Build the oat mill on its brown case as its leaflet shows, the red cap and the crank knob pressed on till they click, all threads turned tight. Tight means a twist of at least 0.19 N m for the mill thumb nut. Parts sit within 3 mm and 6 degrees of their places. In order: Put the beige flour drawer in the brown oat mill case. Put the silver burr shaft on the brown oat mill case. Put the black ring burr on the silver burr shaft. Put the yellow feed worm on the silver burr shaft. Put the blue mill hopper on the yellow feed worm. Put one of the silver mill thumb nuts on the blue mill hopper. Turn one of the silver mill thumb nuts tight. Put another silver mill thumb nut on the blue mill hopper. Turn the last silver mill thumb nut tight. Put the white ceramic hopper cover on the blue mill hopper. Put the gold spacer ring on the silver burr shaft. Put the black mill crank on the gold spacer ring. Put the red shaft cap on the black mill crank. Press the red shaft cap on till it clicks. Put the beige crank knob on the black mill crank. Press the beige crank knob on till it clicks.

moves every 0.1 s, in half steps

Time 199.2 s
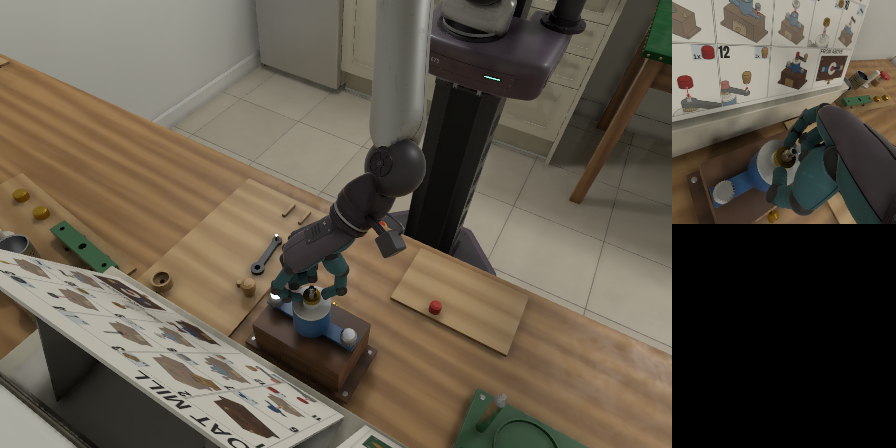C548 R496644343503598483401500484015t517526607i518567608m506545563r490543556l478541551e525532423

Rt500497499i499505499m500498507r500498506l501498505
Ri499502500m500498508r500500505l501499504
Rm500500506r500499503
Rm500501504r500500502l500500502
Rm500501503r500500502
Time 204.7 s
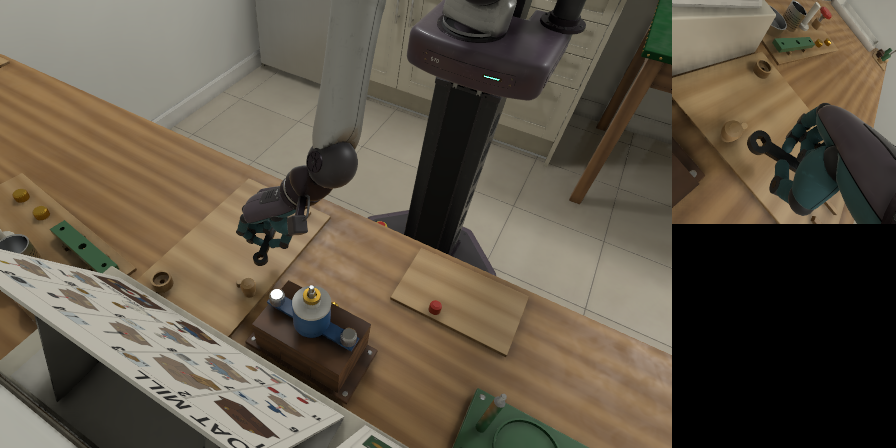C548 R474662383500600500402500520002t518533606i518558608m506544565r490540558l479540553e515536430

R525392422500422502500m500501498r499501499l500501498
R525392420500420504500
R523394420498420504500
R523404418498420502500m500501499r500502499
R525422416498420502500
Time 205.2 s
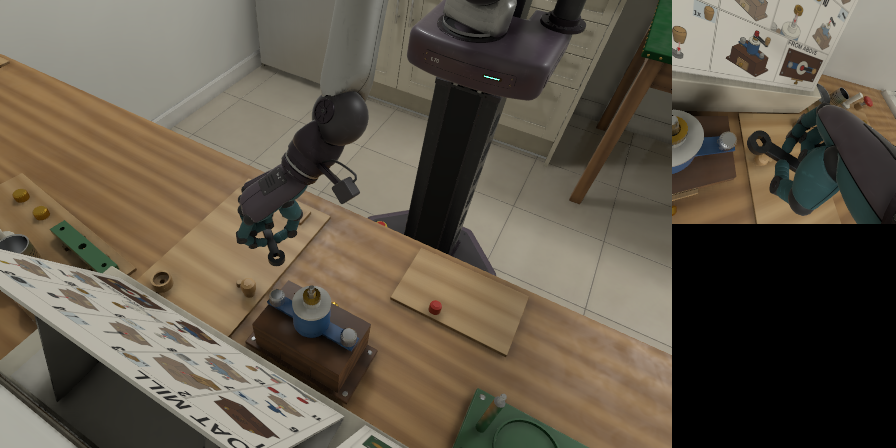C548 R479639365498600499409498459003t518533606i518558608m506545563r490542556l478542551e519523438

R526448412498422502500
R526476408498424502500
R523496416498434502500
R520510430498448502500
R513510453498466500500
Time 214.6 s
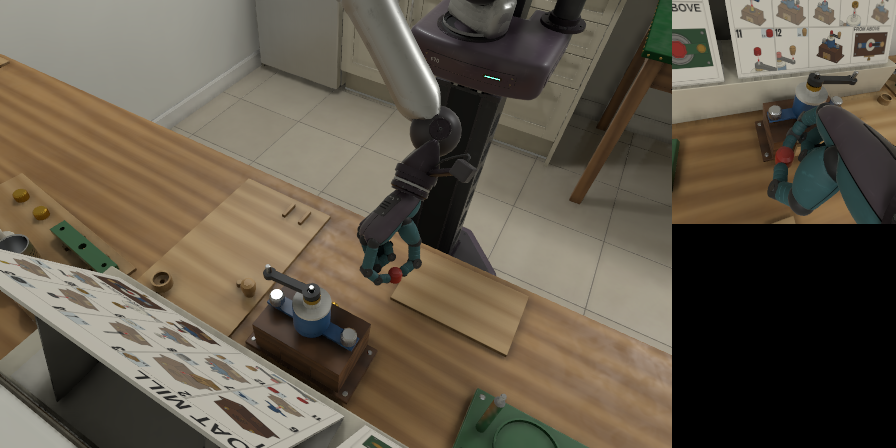C548 R528647354522587455409501458008t518530607i518562608m507545563r490542557l478542551e498548445

R398408477500510500500
R388422474500510500500e512442542
R382446471500510500500
R379472470498510500500
R390494474498508500500
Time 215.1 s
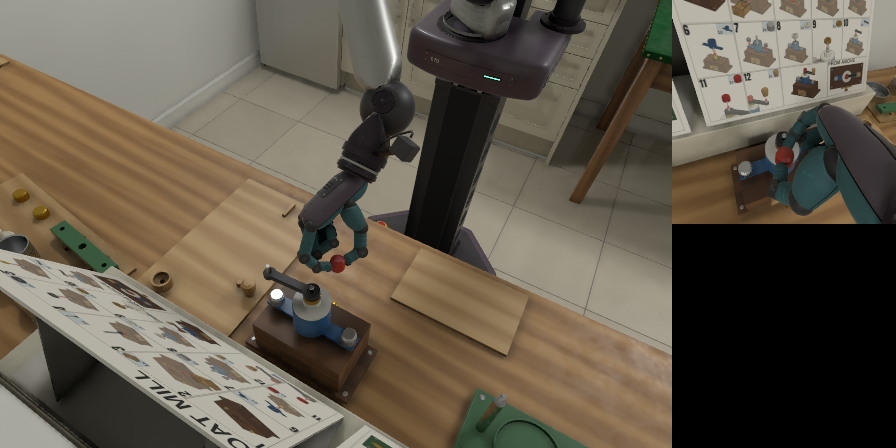C548 R503632348518587453406501465008t518530607i518562608m506545563r490542556l478542551e501537453

R414508480
R443512488500504502500
R470506495
hold
R498500502
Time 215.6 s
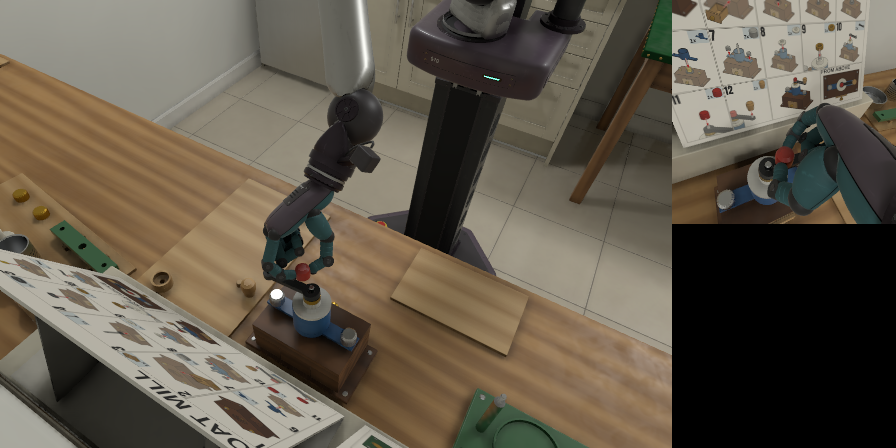C548 R493634346517587453406500467008t518530607i518562608m506545563r490542556l478542551e499539452

hold
hold
R511500491
R520502482498500500500
R523508478
R518514484
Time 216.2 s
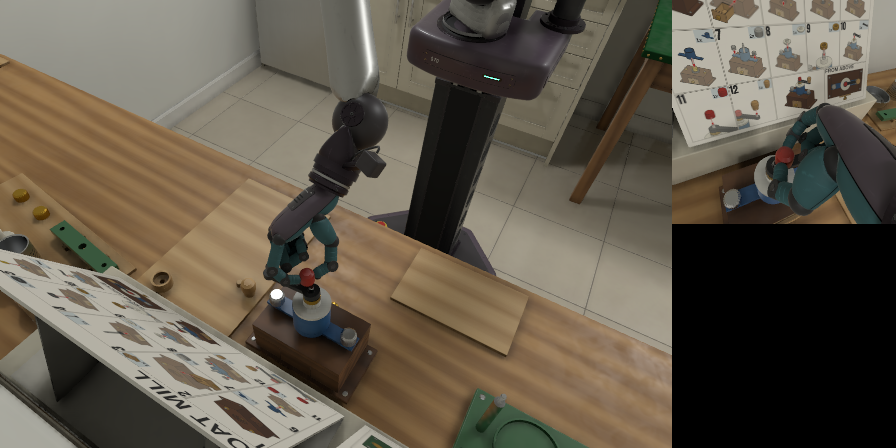C548 R495635343517586452406500467008t518530607i518562608m506545563r490542556l478542551e500540450

R509520493e491526489
R504520498t500506497i501492496r500501500
R502516500t500502499i500497499r500501500
Rt500499500i500501500r500499500
Rt500496500i500503500r500499500
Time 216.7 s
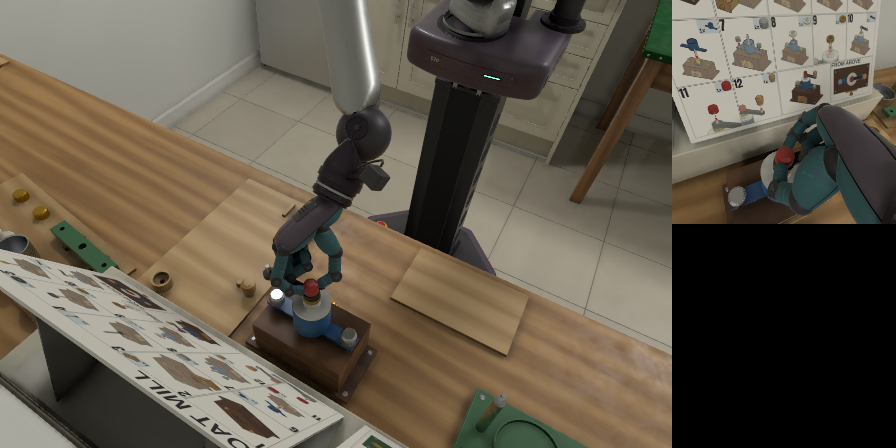C548 R496638342517586452406500467009t518530607i518562609m506545563r490543556l478542551e499544449

Rt500494500i500505500
Rt499492501i499508499m500499505r500499504l500499504
Rt499497499i499506499m500498507l500499503
Rt499500499i499503499m500498507r500499507l501498506
Rm500500506l500499503
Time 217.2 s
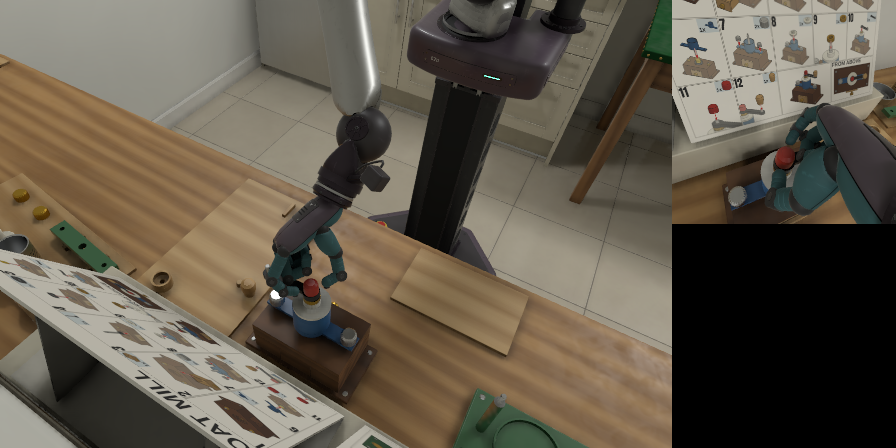C548 R496638342517586452406500467019t517523606i517571608m506543569r490541561l478540555e499544449

Rm500500505r500500504l500500503
Rr500500502l500500502
Rr500500502
hold
Rl501500501
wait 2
R497480512
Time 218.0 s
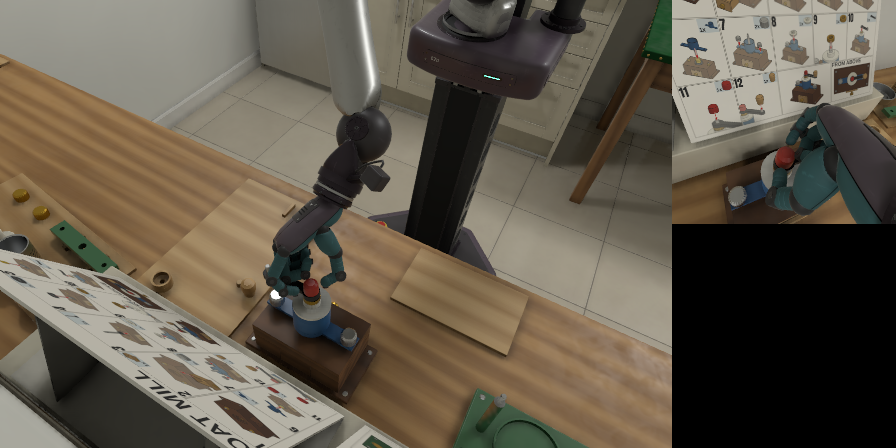C548 R496638342517586452406500467018t517524606i517570607m506543574r490541566l479539559e499544449

R496462518500498500500
R494446521501488508500
R496442518502474516500
R502452504505456527500
R507466493506444535500
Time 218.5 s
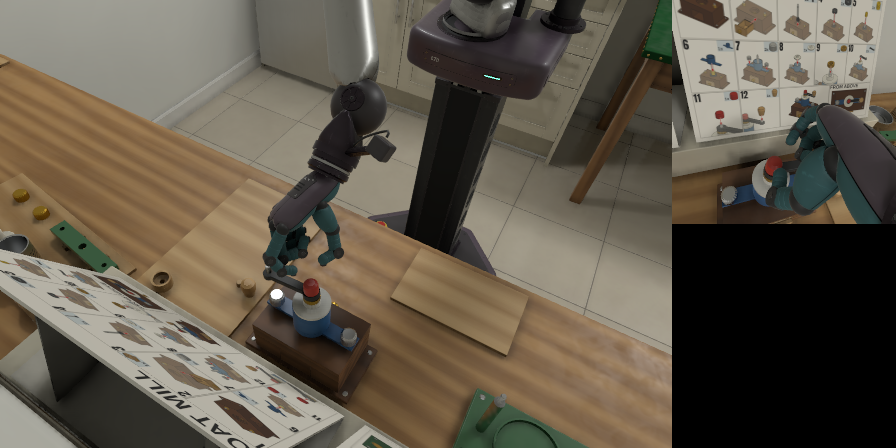C548 R495629345516589456412492452018t517524606i517570607m506543574r490541566l479539559e501535453

R512482483506438539500e504492504
R514490479502436540500
R516496480497436542500
R516498480493436542500
R516502480489436541500
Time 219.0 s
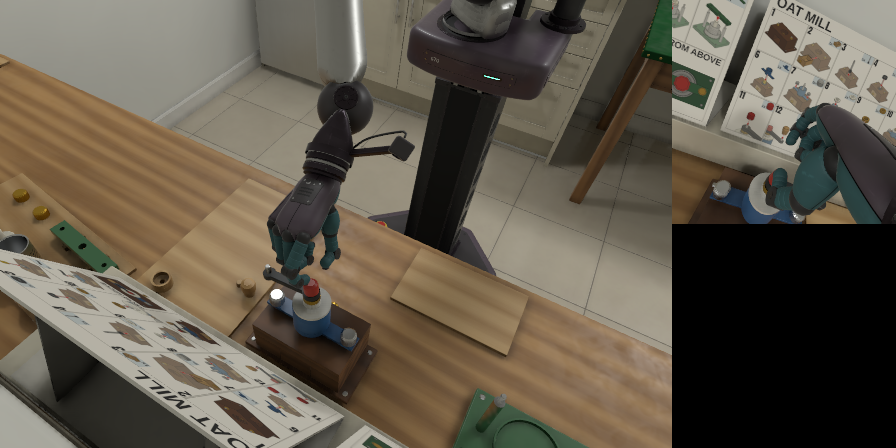C548 R498627341508592462443473422018t517524606i517570607m506543574r490541566l479539559e500537455

R516504480487438541500
R512506483486440539500
R512506485484444536500
R509506487487454529500
R507504491490466521500
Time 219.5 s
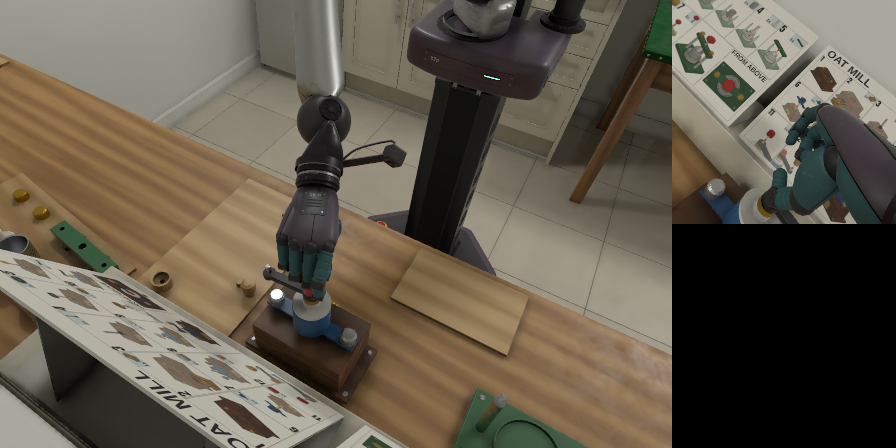C548 R500629336500589455491455411018t517524606i517570607m506543574r490541566l479539559e491552461

R505502494492480513500
hold
hold
hold
hold
Rt504502501i500503502m500500501
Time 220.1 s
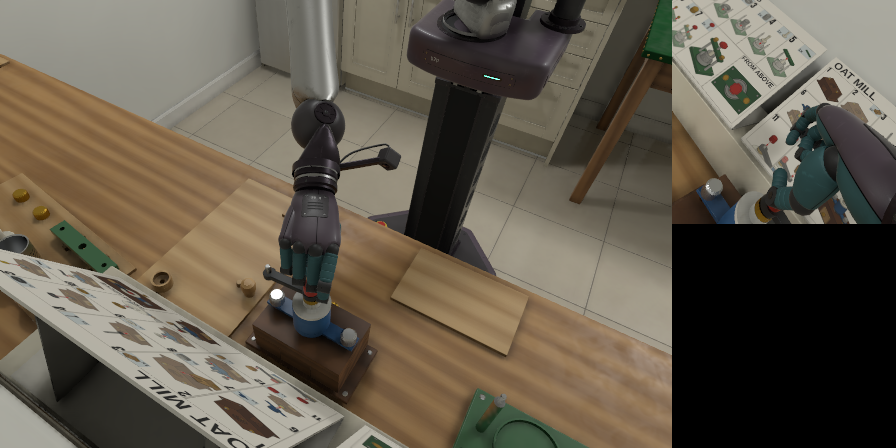C548 R500629336499588453499453412018t517524606i517570607m506543574r490541566l479539559e489557463

Rt525515503i499518509m499499515r500499507l500500501
Rt544534496i501546506m497528545r498507532l500499514
Rt544551482i504562491m497581544r494547553l493520540
Rt523558470i509547485m499602514r490592533l481562538
Rt495550470i508522487m501576486r490593499l480581509
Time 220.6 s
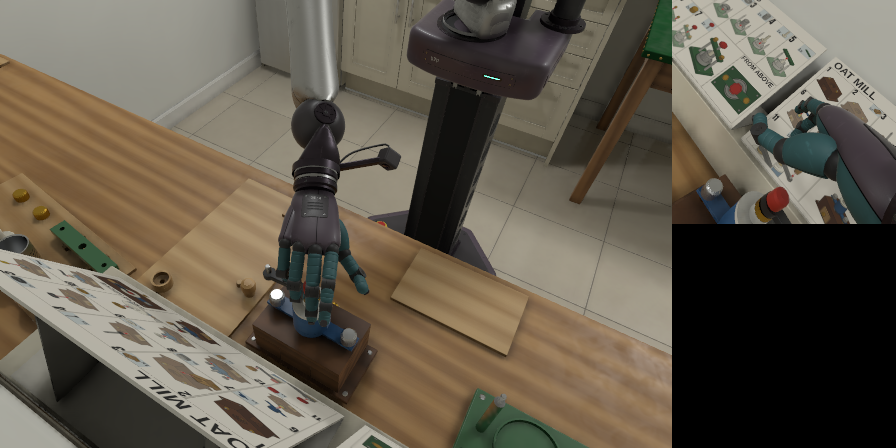C548 R500629336499588453499453412032t567564599i519627610m503595627r485564615l477547590e489557463

R502498502t488529481i506509492r500558477l485559488
Rt487513491i503506494m500510491l498523487
Rt494503500m500506494r503507493l501507494
R502510498m500505496l502505495
R503528494m500504497
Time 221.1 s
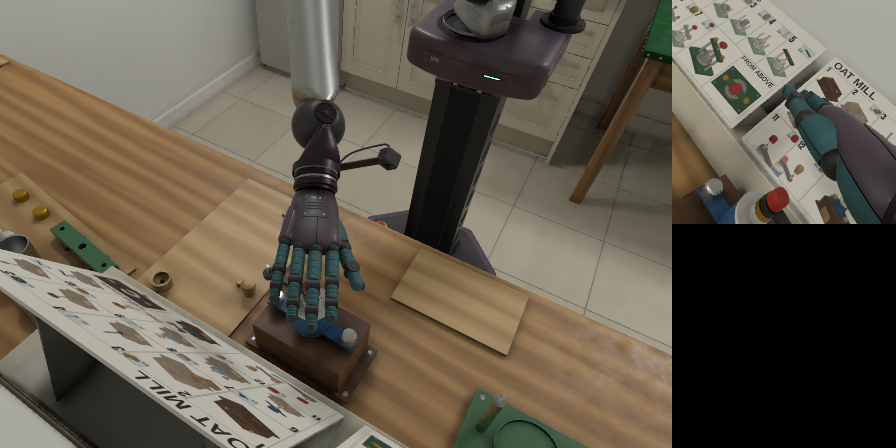C548 R500629336499588453499453412028t556604574i527643597m504651604r482644598l460620588e489558463

R502554486t499500500
R500580480t501500499
R500594482t500500499m500501498
R501594488
R502580496
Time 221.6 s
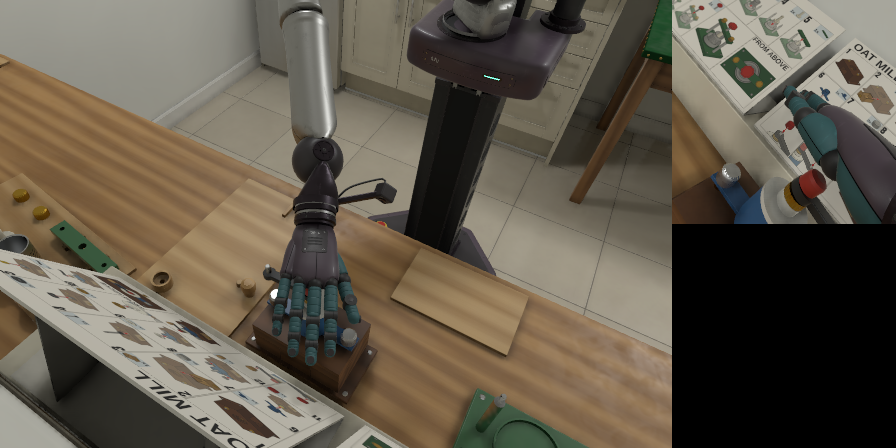C548 R500643332499588453499453412030t556604574i527643597m504653603r483645597l460623585e488573460

R504558500m500501498
R504540502m500502497
R504528504
R501524506m500503497
R503530506
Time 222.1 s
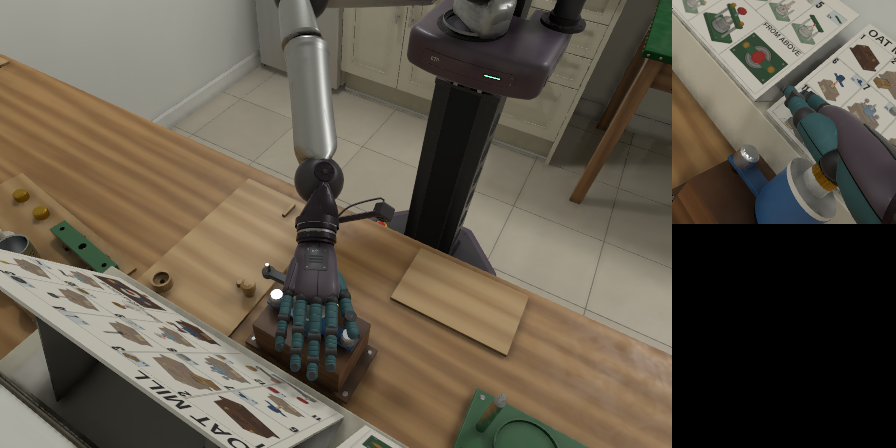C548 R501652332499588453499453412029t556604574i527643597m504652605r483645597l460623585e488581459

R503532506m500503496
Rm500502497
R504522502m500500499
R504508498m500499501
R502494496
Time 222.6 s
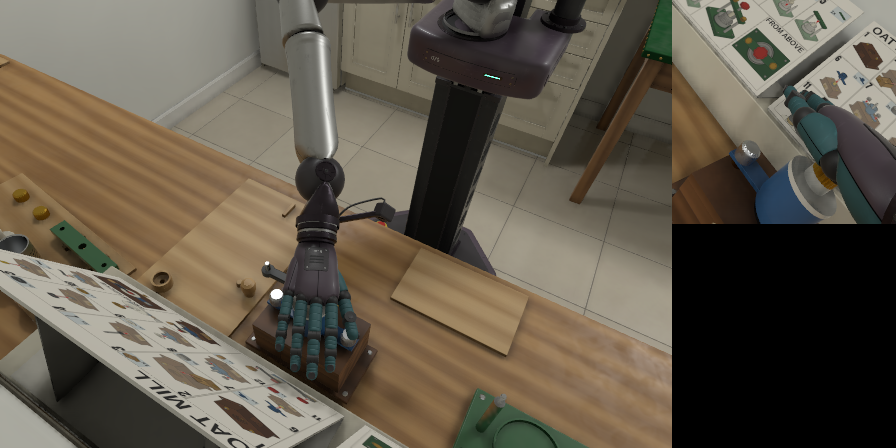C548 R500653333497589455499455411030t556604574i527643597m504654601r483645597l460623585e488578458

R502476496
R500452498
R502424502
R503406510
R502400518
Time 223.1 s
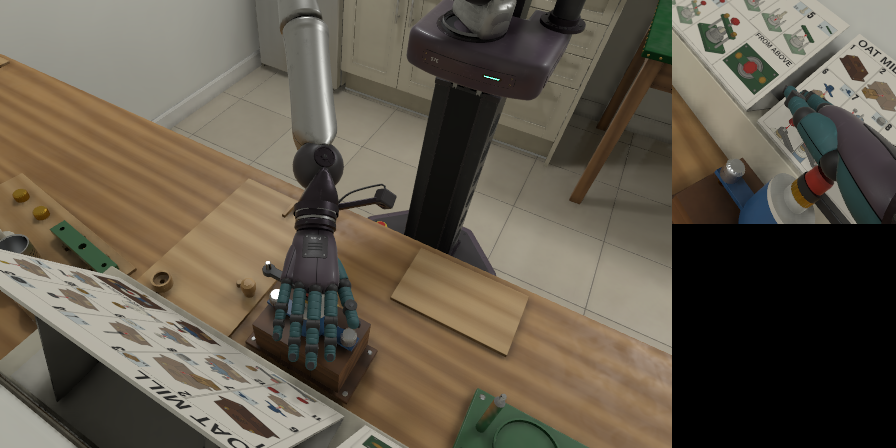C548 R500643332499588453499453412030t556604574i527643597m504653602r483645597l460623585e488571459

R502410522
R500426520
R502450514
hold
hold
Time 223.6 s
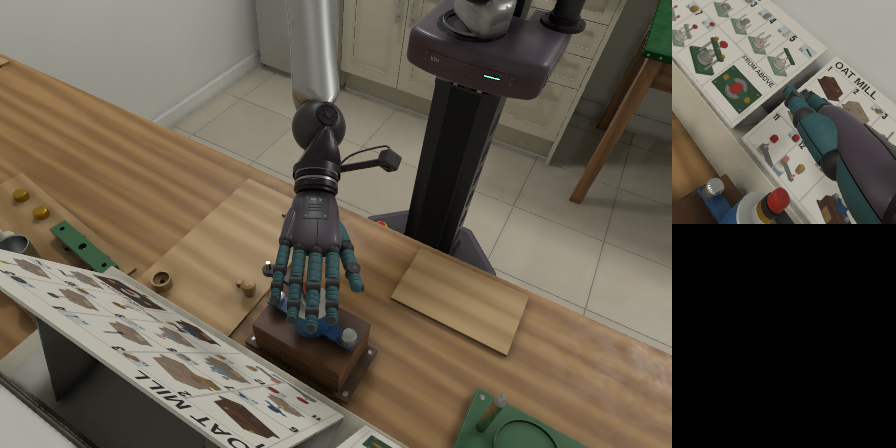C548 R501630335499588453499453412030t556604574i527643597m504653602r483645597l460623585e489557463

hold
hold
R501478508
R501458512
R500442516
